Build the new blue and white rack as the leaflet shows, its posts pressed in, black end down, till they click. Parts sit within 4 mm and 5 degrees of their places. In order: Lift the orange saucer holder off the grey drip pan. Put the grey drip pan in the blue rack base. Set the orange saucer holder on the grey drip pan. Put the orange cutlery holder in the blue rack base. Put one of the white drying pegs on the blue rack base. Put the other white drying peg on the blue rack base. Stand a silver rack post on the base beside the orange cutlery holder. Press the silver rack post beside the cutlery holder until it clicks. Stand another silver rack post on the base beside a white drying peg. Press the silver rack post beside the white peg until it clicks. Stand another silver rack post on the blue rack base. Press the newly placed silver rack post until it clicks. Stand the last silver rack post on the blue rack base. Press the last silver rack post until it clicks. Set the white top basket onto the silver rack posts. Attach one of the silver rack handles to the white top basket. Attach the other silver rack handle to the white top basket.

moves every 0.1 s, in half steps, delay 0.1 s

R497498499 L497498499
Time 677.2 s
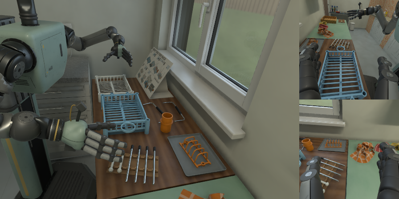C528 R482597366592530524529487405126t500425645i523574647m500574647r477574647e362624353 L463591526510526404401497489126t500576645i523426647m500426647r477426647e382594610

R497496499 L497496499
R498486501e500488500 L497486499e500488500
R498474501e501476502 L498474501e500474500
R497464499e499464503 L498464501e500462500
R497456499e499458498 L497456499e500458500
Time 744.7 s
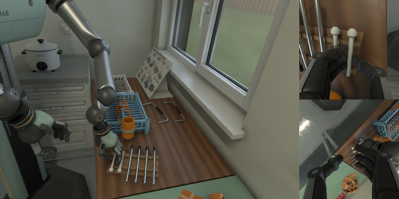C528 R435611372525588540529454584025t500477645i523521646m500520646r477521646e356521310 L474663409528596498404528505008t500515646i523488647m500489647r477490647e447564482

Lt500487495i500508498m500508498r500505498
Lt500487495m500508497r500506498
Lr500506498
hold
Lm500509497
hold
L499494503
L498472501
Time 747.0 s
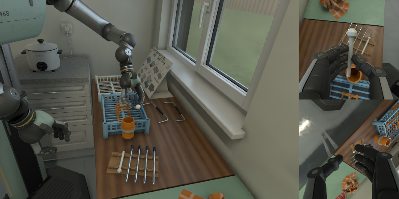C528 R435611372525588540529454584025t500477645i523521646m500520646r477521646e356521310 L495610441529579446407510464005t500514645i523490647m500491647r477491646e445555550

L516492609471474492500
L508496611474472489500
L499500611477472487500e431438579
L492506610480472483500e443434563
L485510609482472482500
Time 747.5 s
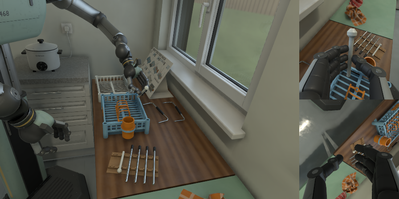C528 R435611373525588540529454584025t500477645i523521646m500520646r477521646e356521310 L499607470549561437420504441005t500514645i523490647m500491647r477491646e425542577

L479512608482472482500
L473514604484474481500
L467518605487474480500
L462522605488472477500
L459524603488472477500
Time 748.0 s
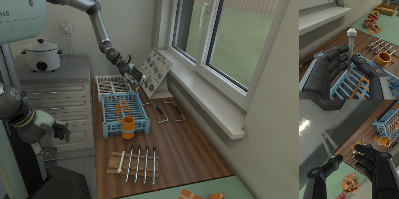C528 R435611373524588540529454584025t500477645i523521646m500520646r477521646e356522310 L495610498572541444437505423005t500514645i523490647m500491647r477491646e414529587

L455528600489474479500
L451532597489476479500
L448536595488476477500
L448540590487474475500
L448548579485476476500
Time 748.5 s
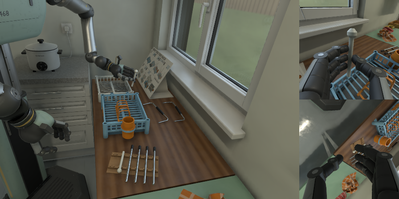C528 R435611373524588540529454584025t500477645i523521646m500520646r477521646e356522310 L484616525589520459457506410005t500514645i523490647m500491647r477491646e402538587

L454554564484478479500m500509496e418598450
L468558542487482484500e419594440
L483554520491488491500t500489496i500504499m500508497r500504499e442578440
L492536506494494497500t500491496i500503499r500503499
Lm500507497
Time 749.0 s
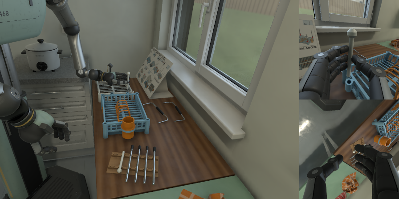C528 R435611373525588540529454584025t500477645i523521646m500520646r477521646e356522310 L475630540596500473473501404005t500514645i523490647m500491647r477491646e382561574

hold
hold
L496502497502500499500
L496504493
L497506495501500497500
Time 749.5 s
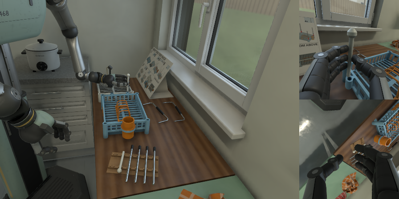C528 R435611373524588540529454584025t500477645i523521646m500520646r477521646e356522310 L475632540597499474474500403005t500514645i523490647m500491647r477491647e381563572

L499508498
L500512500
L500514500
L498522501
L498528501
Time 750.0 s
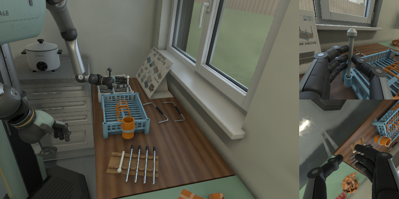C528 R435611373524588540529454584025t500477645i523521646m500520646r477521646e356522310 L475635539597498474474501403005t500514645i523490647m500491647r477491647e381567569

L497522499
L497512499
L498506501
hold
hold
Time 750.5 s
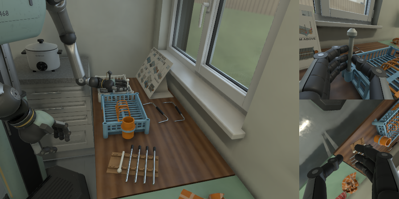C528 R435611373524588540529454584025t500477645i523521646m500520646r477521646e356522310 L475640539597498474474501403005t500514645i523490647m500491647r477491647e380571564

hold
Lt500496498i500502499m500504498r500502499
Lt500499500i500501500m500501500r500501500
Lt500501500i500499500m500499500r500499500
hold
Lt500501500i500498500m500499500r500498500
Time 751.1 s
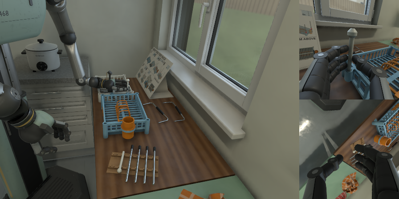C528 R435611373524588540529454584025t500477645i523521646m500520646r477521646e356522310 L475640539597498474474501403008t500515646i523490647m500490647r477490647e380571564

Li500498500m500498500r500498500
Lt500505500i500495500m500495500r500495500
Lt500506500i500493500m500493500r500493500
Lt500504500
hold
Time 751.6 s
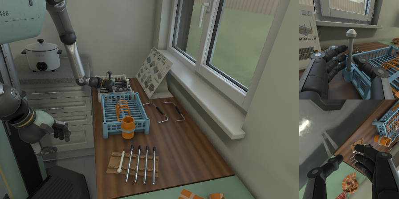C528 R435611373524588540529454584025t500477645i523521646m500520646r477521646e356522310 L475640539597498474474501403017t500519646i523484647m500485647r477485647e380571564

hold
Lt500499499m500499499
hold
hold
hold
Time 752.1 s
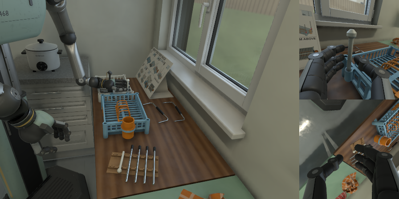C528 R435611373524588540529454584025t500477645i523521646m500520646r477521646e356522310 L475640539597498474474501403020t500519645i523482647m500482646r477482647e380571564

hold
L472498508e478496500
L447500514i500501499m500501500r500501500e461492502
L430500514501500502500e454486506
L433494505505502502500e455478512
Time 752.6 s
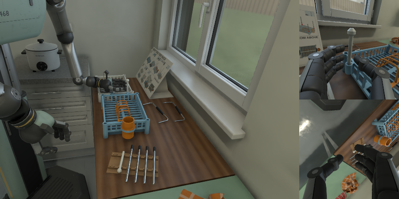C528 R435611373524588540529454584025t500477645i523521646m500520646r477521646e356522310 L468640541597499474474501403020t500519645i523482647m500482646r477482647e376570565

L441490486510504506500e467468524
L452484460514506509500
L469478432519508510500
L478474410523510513500
L486472399523510515500
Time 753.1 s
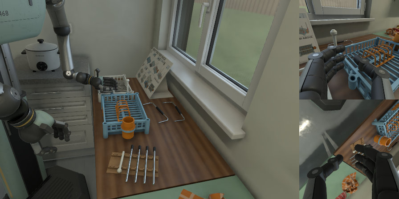C528 R435611373524588540529454584025t500477645i523521646m500520646r477521646e356522310 L455636531595510470469511406019t500519645i523483646m500483646r477483647e370561572

L494472397522512516500
L501474398521512514500
L505476396523512513500e530500505
L508480394523514513500e530510498
L509482396523514515500e524520490
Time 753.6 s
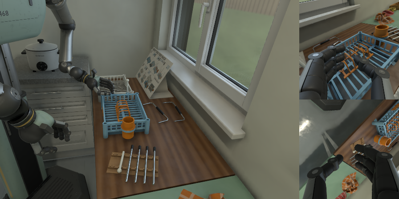C528 R435611373524588540529454584025t500477645i523521646m500520646r477521646e356522310 L454630502589529465457525413019t500519645i523483646m500483646r477483647e377556578

L511484395525514514500e518530479
L514484396525514514500
L514486396523516515500
L515490395525516514500
L516492397526516516500
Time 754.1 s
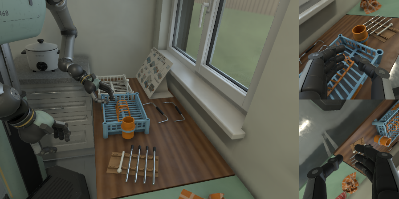C528 R435611372525588540529454584025t500477645i523521646m500520646r477521646e356521310 L457627474579549463442538427019t500519645i523483646m500483646r477483647e381565570

L518496396527516517500
L521500397529518517500e535570403
L523504396529518517500e544566389
L523508398531520516500e550558379
L523512398531520516500e562546371
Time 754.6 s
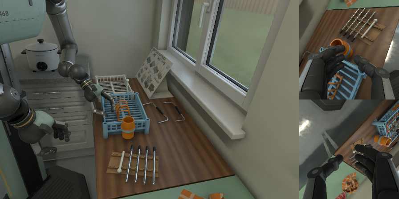C528 R435611372524588540529454584025t500477645i523521646m500520646r477521646e356522310 L463628445565569467427545449019t500519645i523483646m500483646r477483647e388584546

L526518399532520517500e577530370
L528524402534522518500e584512375
L531532407537522519500e580500380
L532542418537522519500e558492382
L534554431537522519500e536488382
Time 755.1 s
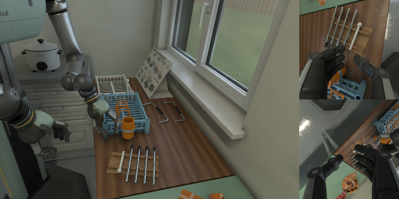C528 R435611372525588540529454584025t500477645i523521646m500520646r477521646e356521310 L470635418548586481413544480019t500519645i523483646m500483646r477483647e407590511

L532562449534520518500e522482390
L527564470526516516500e511482413
L521558489517512511500
L512536501507506505500
hold
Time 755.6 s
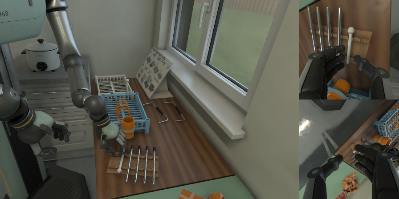C528 R435611372525588540529454584025t500477645i523521646m500520646r477521646e356522310 L478652408534594499406534504019t500519645i523483646m500483646r477483647e414586486

hold
L499498503
L501502502
L508518503
L515534503500502500500
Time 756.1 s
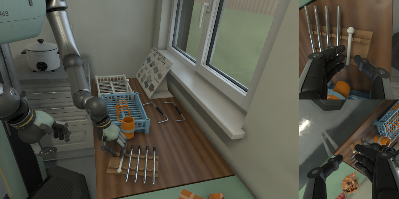C528 R435611372525588540529454584025t500477645i523521646m500520646r477521646e356522310 L479653408534594498406534504019t500519645i523483646m500483646r477483647e414586485

L513540504
L513536502
L508528503e509494491
L505518502e512494496
L504510503
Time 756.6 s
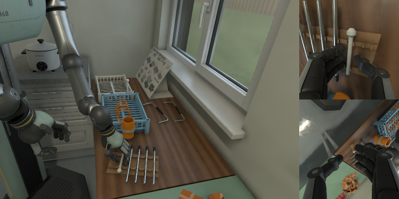C528 R435611372525588540529454584025t500477645i523521646m500520646r477521646e356522310 L482663409534594498406534505019t500519645i523483646m500483646r477483647e414585481

hold
hold
Lt500500501i500501500m500501500r500502500
Lt500497501i500504500m500504500r500505500
Lr500505500
Lt500496501i500504501m500504501r500505500
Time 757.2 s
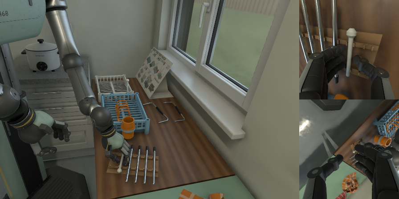C528 R435611372525588540529454584025t500477645i523521646m500520646r477521646e356521310 L483663409534594498406534505015t500517645i523484646m500484646r477485647e415584481

Lt500496500i500504500m500504500r500505500
Lt500495500i500505500m500505500r500505500
Lt500495500i500501500m500506500r500506500
Lt500501500m500502500r500500499
Lt500496498i500503499m500502499r500503498
Lt500491496i500506498m500504498r500505497
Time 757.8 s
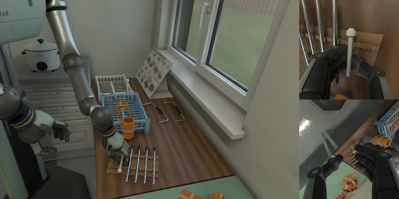C528 R435611372525588540529454584025t500477645i523521646m500520646r477521646e356521310 L483663409534594498406534505007t500513646i523487647m500489647r477490648e415584481

Lt500488494i500507497m500506497r500508497
hold
Lt500489495
hold
Lt500493497i500504498m500504498r500506498
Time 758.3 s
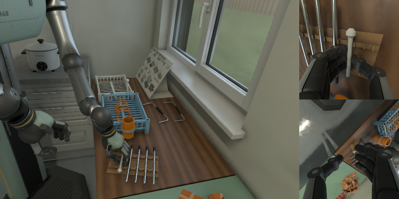C528 R435611372525588540529454584025t500477645i523521646m500520646r477521646e356521310 L483664409534594498406534505005t500512644i523489646m500489647r477490647e414584481

L498492501
L498470501
L499446503499500498500i500504499
L499428507493496495500
L497418515485490492500t500492497
L489412531476484488500i500505498
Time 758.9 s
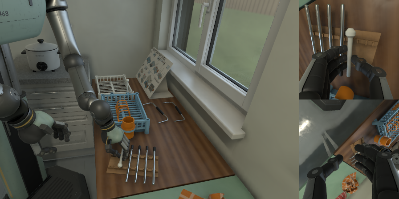C528 R435611372525588540529454584025t500477645i523521646m500520646r477521646e356521310 L483654409536593496407536503006t500512644i523488646m500489646r477490647e415586486

L482412548468480483500t500491496i500506498m500505498
L472422568463478481500t500489496m500506498r500506498
L468434582462476479500i500506498r500507498e454514619
L465450593465476480500e443504620
L464462600465476480500r500507497e427496619
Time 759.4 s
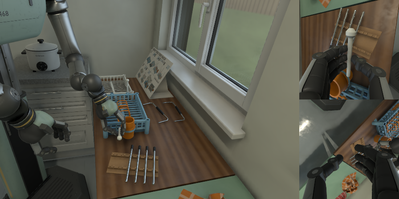C528 R435611372525588540529454584025t500477645i523521646m500520646r477521646e356522310 L477632422551583478415546475005t500512644i523489646m500489646r477490647e407591511

L464472604465478480500e416484620
L463478607468478481500e418470619
L464482609470480482500
L466486608470480482500
L468488607470482482500
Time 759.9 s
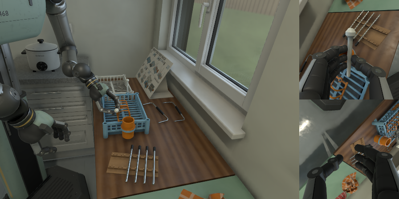C528 R435611372525588540529454584025t500477645i523521646m500520646r477521646e356521310 L468624449569565467430546445005t500512645i523489646m500489646r477491647e386584544

L468490607470482482500
L466492608473482483500e468426586
L468492607473484483500
L470494608473484483500
L472496607476484483500
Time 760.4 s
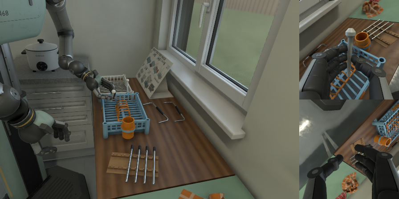C528 R435611372525588540529454584025t500477645i523521646m500520646r477521646e356521310 L460620477583544464447537423005t500512645i523489646m500489646r477491647e376565570

L472494607476484483500
L474494606474486484500
L475496608473486483500
L478496609473484483500e478478509
L481502607474484484500
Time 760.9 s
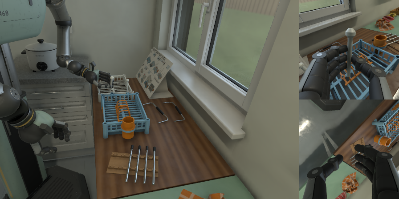C528 R435611372524588540529454584025t500477645i523521646m500520646r477521646e356521310 L454619506592523468463522410005t500512645i523489646m500489646r477491647e370551580

L482510604474486484500
L485522589474486484500
L490536568477488487500
L495552539484490490500
L498558517490494494500t500493497i500504498m500504498r500504498
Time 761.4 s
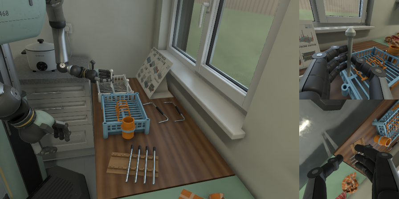C528 R435611373524588540529454584025t500477645i523521646m500520646r477521646e356522310 L451623531597503476476504403005t500512645i523489646m500489646r477491647e362554575

L497538504495496498500
L498512501i500504499
Lr500505498
hold
L498500501
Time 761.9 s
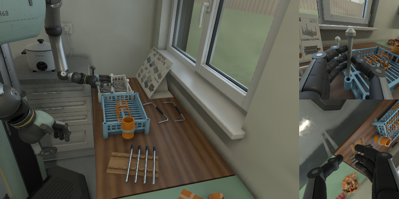C528 R435611372524588540529454584025t500477645i523521646m500520646r477521646e356522310 L451631533598500479479500402006t500513645i523488647m500489646r477490647e359562567

L499504498503500501500
L501506497505500502500
L499508498505500502500
L498510501
L498514501
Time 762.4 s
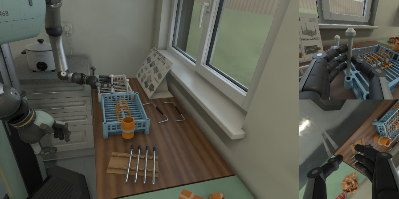C528 R435611372524588540529454584025t500477645i523521646m500520646r477521646e356522310 L451632533598501479479502402006t500513645i523488647m500489646r477490647e359562567

L498516501
L498522501
L498528501
L497524499
L498512501
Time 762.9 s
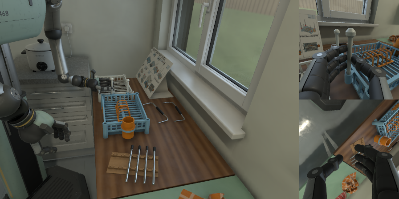C528 R435611372524588540529454584025t500477645i523521646m500520646r477521646e356522310 L451638533598501479479503402006t500513645i523488647m500489646r477490647e359566563

L498504501
hold
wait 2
Lt500496498i500502499m500502499r500502499
Lt500499500i500501500m500501500r500501500
Lt500501500i500499500m500499500r500499500
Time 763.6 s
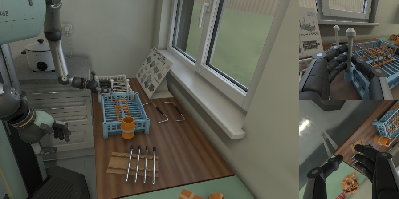C528 R435611372524588540529454584025t500477645i523521646m500520646r477521646e356522310 L451640533598501479479503402006t500513645i523488647m500489646r477490647e359568562

Li500499500m500499500r500499500
Lt500501500i500498500m500499500r500499500
Lt500501500m500498500r500498500
Lt500505500i500495500m500495500r500495500
Lt500506500m500495500r500494500
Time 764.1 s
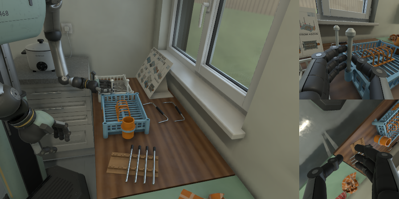C528 R435611372524588540529454584025t500477645i523521646m500520646r477521646e356522310 L451640533598501479479503402009t500515645i523487647m500487647r477488647e359567562

Lt500504500
hold
Lt500501500
Lm500499500
hold
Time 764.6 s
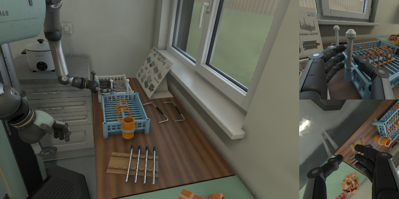C528 R435611372524588540529454584025t500477645i523521646m500520646r477521646e356522310 L451640533598501479479503402019t500519645i523482647m500483647r477483647e359567562

hold
hold
hold
hold
hold
